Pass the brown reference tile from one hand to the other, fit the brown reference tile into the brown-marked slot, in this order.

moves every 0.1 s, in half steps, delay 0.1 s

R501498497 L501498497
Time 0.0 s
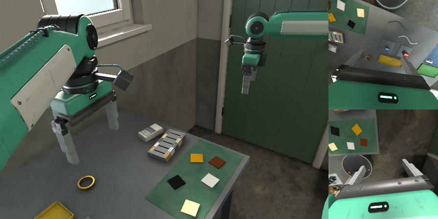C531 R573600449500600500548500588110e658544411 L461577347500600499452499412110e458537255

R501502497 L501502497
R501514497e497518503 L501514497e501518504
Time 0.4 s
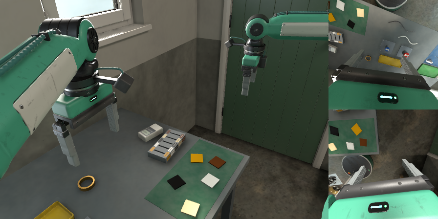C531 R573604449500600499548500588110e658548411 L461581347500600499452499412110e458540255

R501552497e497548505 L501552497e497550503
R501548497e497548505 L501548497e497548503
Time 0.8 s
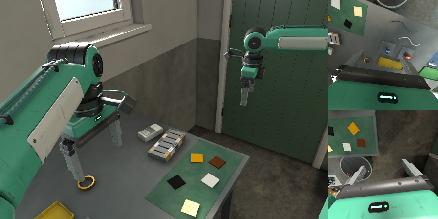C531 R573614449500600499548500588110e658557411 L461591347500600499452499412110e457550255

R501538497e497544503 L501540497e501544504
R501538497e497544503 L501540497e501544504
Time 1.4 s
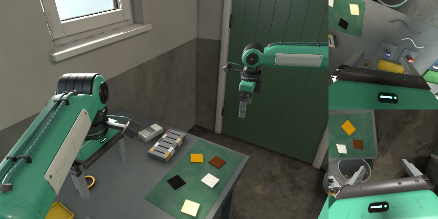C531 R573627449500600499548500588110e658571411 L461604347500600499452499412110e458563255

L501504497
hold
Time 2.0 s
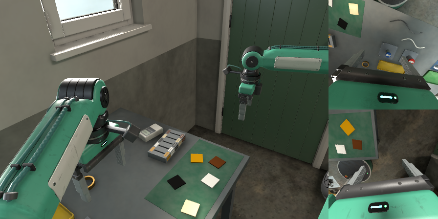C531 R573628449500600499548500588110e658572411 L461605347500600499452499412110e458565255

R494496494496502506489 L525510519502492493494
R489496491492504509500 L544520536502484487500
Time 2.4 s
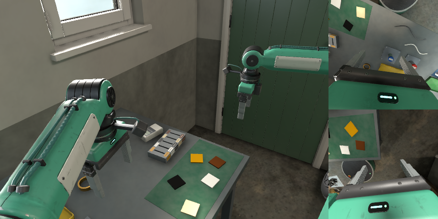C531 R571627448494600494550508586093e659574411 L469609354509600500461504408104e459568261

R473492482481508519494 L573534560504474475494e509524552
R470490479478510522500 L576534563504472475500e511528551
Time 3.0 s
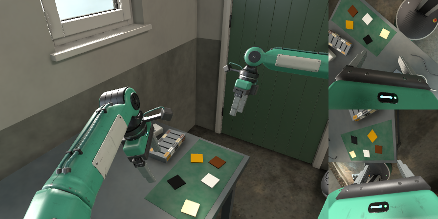C531 R561625442469591473552540575076e661582413 L492620375533594510493513401092e462577277

R466488480477510525494 L574532564504472475500e513542546
R466486480477510527500 L573532566504472475500e515544544
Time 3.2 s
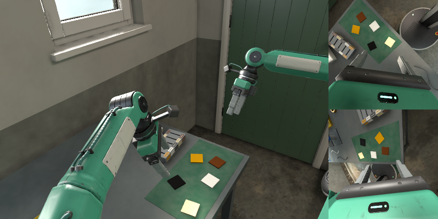C531 R557624440460585467551551569070e661584414 L500624382540591515504514401092e464580281

R468486479477510527494 L573534566506472473495e516542543
R468486479475512525500 L573534566506472475500
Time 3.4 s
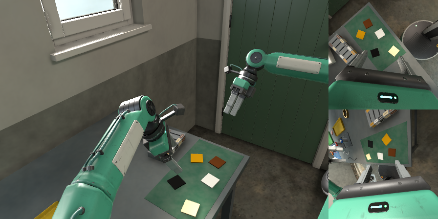C531 R553623438450578462548561563064e662586414 L508627389547586520516514402087e465585286

R466486480475512525495 L570536565504472475497
R466486482477510525500 L570538565504472475500
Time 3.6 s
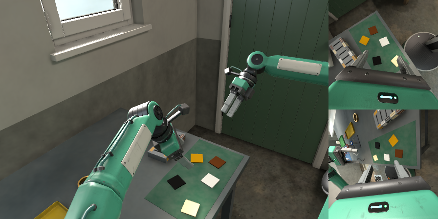C531 R550621437442570458545571554059e663588414 L515631396552582526527514405084e467589290

R466486482477510527494 L568540564504472475497e522548539
R468486481477510527500 L565544563504472475500e525542538
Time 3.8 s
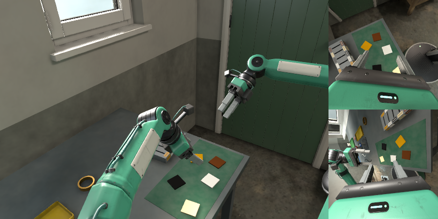C531 R546620435435560454540579546053e663590414 L523636403556576532537512408081e470594294

R468484481477510525494e505524503 L565546561504470475497
R471484482478510524500e504534505 L562552559506470475500
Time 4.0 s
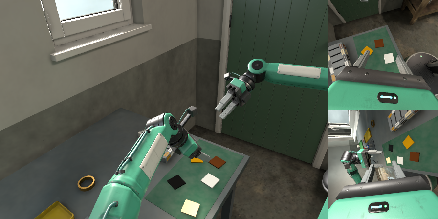C531 R543619433428550452534586538047e664591414 L529641410559571539548508413078e472598298

R474486485480510522495e506538504 L559556558506472475497
R479488488483508518500e504538505 L553560550505474477500
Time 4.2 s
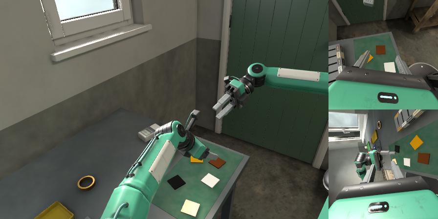C531 R540618432422541452529591530042e665595414 L536646416561565546557505418075e475604301

R482490489486506515494e497544509 L544558544504476482497
R487492492491504511500e498536507 L532546532503484489500
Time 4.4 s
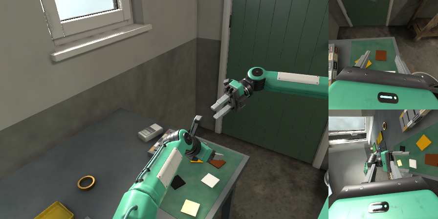C531 R538617431419533452524594525036e665599415 L541653422561560552564502423072e478609304

R491494492494502506500e499524504 L523534520502492493500
R496496493497500503500e496514506 L509516508
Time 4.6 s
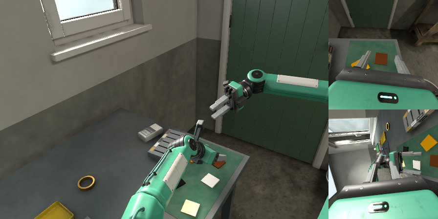C531 R537617431418530452522595522036e665602415 L543657424561558554567500426072e480612306

hold
hold
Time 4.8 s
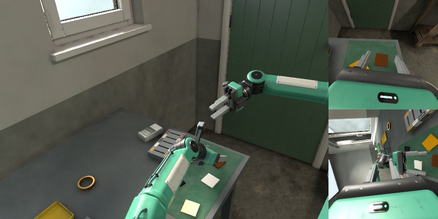C531 R536616431418529451521595522036e665603415 L544658425561557555567500426072e480613306

hold
hold
hold
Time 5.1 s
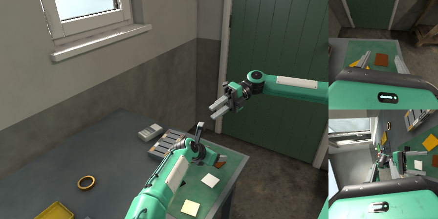C531 R536616431418529451521595522036e665603415 L543658424561557555567500426072e480613306

R503496497 L501496496
R505496496
L503496495
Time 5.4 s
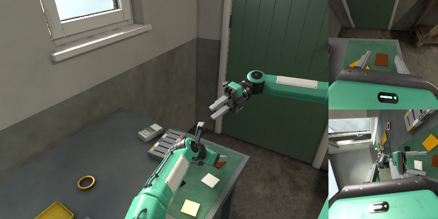C531 R537616431418529451521595522036e665603415 L543657424561557555567500426072e480613306

hold
hold
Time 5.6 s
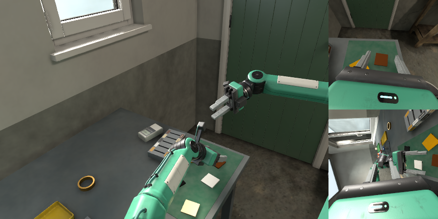C531 R537616430418529451521595522036e665603415 L544657424561557555567500426072e480612306

hold
L499506498
L499518498
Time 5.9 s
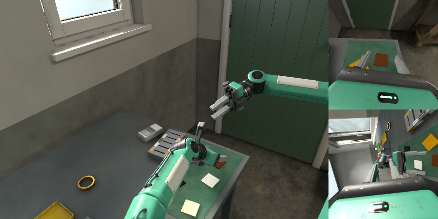C531 R537616430418529451521595522036e665603415 L544657424561557555567500426072e480613306

L499530498
L499538496
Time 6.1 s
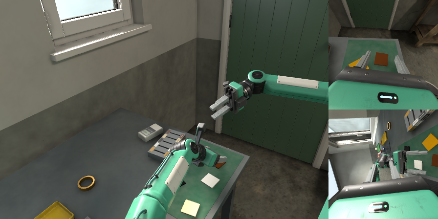C531 R537616430418529451521595522036e665603415 L543660424561557555567500426072e480615306

L499538496
L499530498
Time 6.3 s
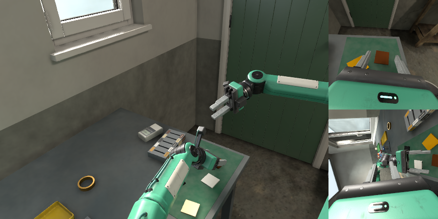C531 R537616430418529451521595522036e665603415 L543664424561558555567500426072e480618306

L501520497
L501512497
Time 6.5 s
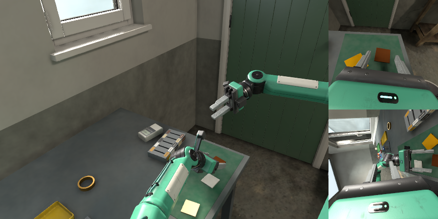C531 R537616430418529451521595522036e665603415 L543668424561557555567500426072e481620306

L499508498
L499504498
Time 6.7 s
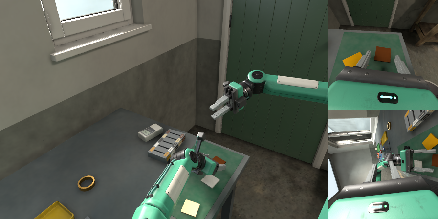C531 R537616430418529451521595522036e665603415 L543669424561557555567500426072e481621306

hold
hold
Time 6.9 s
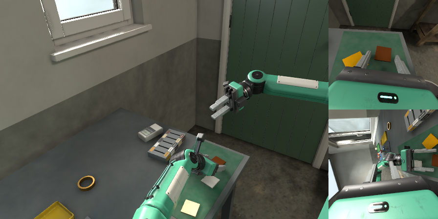C531 R537616430418529451521595522036e665603415 L543669424561557555567500426072e481621306

L501500497500500500460
L501500497500500500460
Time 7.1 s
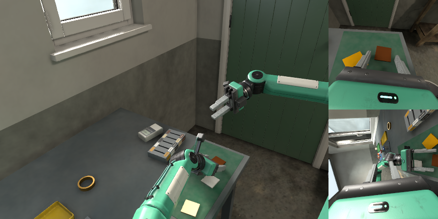C531 R537616430418529451521595522036e665603415 L543669424561557555567500426071e481622306

L501500497500500500460
L501500497500500500460
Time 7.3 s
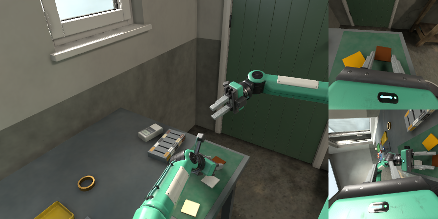C531 R537616430418529451521595522036e665603415 L543669424561557555567500426049e481622306

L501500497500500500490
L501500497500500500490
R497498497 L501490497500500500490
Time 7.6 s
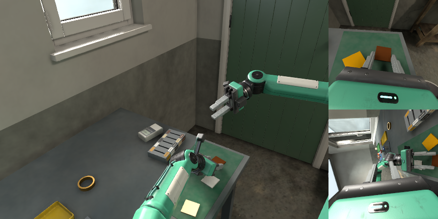C531 R537616430418529451521595522036e665603415 L543669424561557555567500426049e481622306

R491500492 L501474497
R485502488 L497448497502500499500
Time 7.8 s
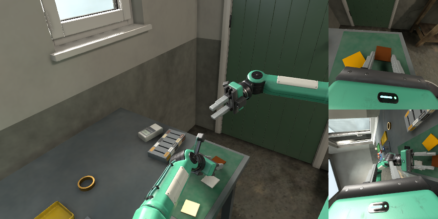C531 R536616430418529451521595522036e665603415 L543667424561557555567500426049e480620306

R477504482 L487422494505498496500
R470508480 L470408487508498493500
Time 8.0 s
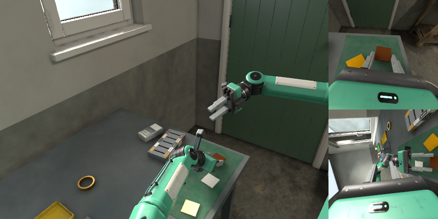C531 R534617429418529451521595522036e664603416 L542660424561556556568500426050e478617305

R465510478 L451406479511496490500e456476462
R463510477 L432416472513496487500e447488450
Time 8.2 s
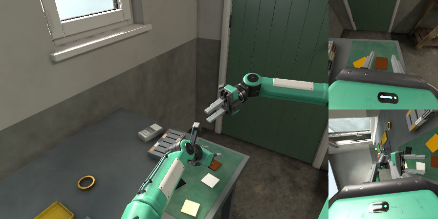C531 R530619427418529451521595522036e661604418 L537650422562552559569501427039e474614301

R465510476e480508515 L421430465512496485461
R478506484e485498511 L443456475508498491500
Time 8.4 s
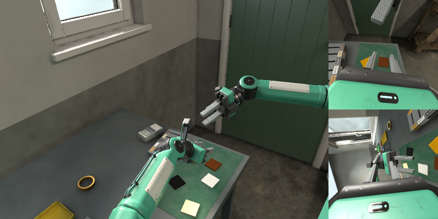C531 R526620424418529451521595522036e659606420 L529643419563546562570500428036e468613294

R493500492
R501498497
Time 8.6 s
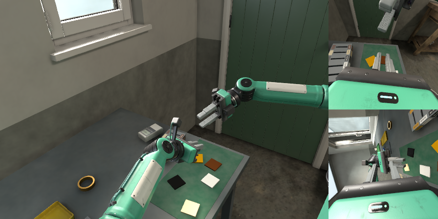C531 R525620424418530451521595522036e659605420 L526641417564544563570500429000e466613292

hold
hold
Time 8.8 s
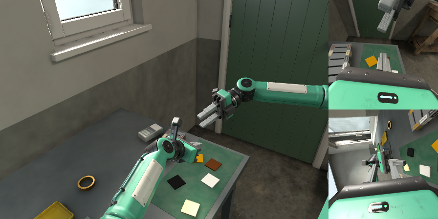C531 R525620424418529451521595522036e659605420 L526641418564544563570500429000e466613293

L501498497500500500540
R506496498 L508506499499500503540
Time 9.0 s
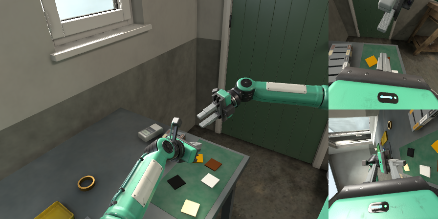C531 R525620424418529451521595522036e658605420 L526641418564544563570500429008e466613293

R511494503 L518518503497500503540
R518492509 L530534509494500506531
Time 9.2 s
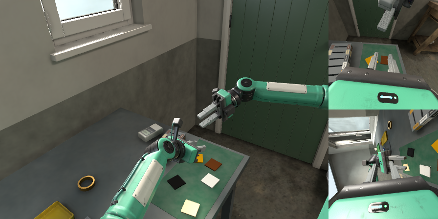C531 R526620424418529451521595522036e659605420 L528643418563546562570500429048e467613294

R523490511 L539546515491498509500
R528488514 L546556516489498512500
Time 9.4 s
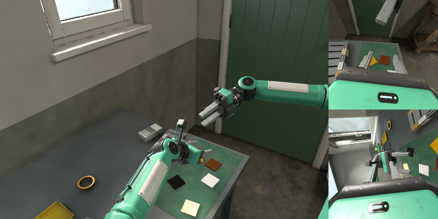C531 R528619426418529451521595522036e660604419 L532648420562550561570500429061e470612297

R528488514 L547562516487498513500
R527488512 L545564515487500513500
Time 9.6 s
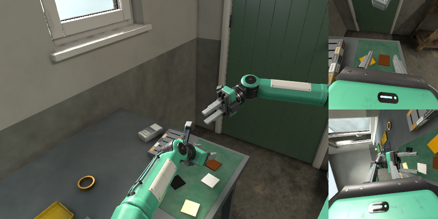C531 R531618427418529451521595522036e662604417 L536655422559555559571500429061e474611301

R525490511 L536560513489498512500e545500540
R520490508 L523552507492498509500e533500529
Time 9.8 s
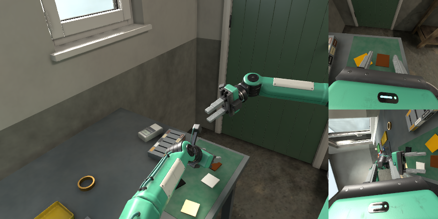C531 R534617429418529451521595522036e664603416 L540662424556560557571500429061e479611305

R512492504 L511542501496500506500
L503530497497500503500
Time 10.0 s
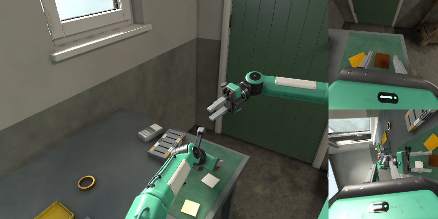C531 R535617430418529451521595522036e664603416 L542666424555562556571500429061e481612307

L501518497
R501498497 L501508497
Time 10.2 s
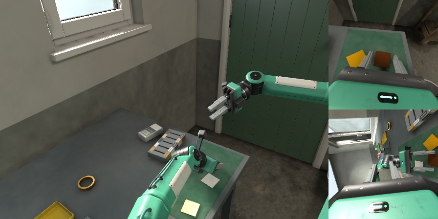C531 R535616430418529451521595522036e664603416 L542669424554563555571500430061e481613307

L501504497
hold
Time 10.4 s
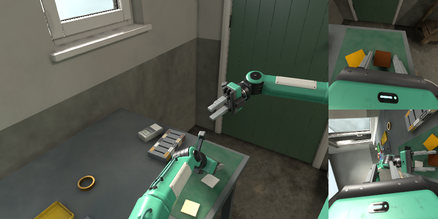C531 R535617430418529451521595522036e664603416 L542669424554563555571500430061e482613307

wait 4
R499498496
hold
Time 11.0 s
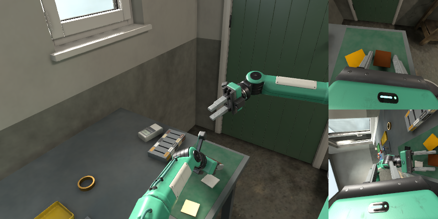C531 R535617430418529451521595522036e664603416 L542669424555563555571500430061e482613307

hold
hold
L501498497500500500460
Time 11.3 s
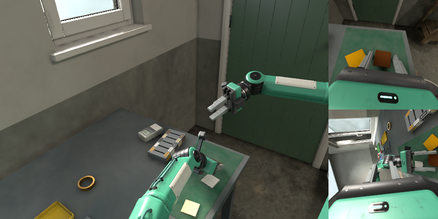C531 R535617430418529451521595522036e664603416 L542669424554563555571500430061e482613307

L501498497500500500460
L501498497500500500460
